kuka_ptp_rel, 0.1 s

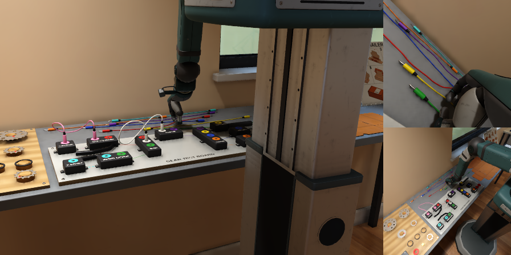R joints 98 86 80 -23 -7, -11 -572 21, -8 0 -100, -4 -100 0, 5, tips 18 31 105, 18 60 106, 6 43 73. Torso joints 897. Base. Camera 401 660 426, -34 -89 -31, -94 35 2

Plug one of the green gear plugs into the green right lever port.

GRIP(6.4)
SET_thumb({thumb_x 0.9, thumb_y 0.0, thumb_z -0.6})
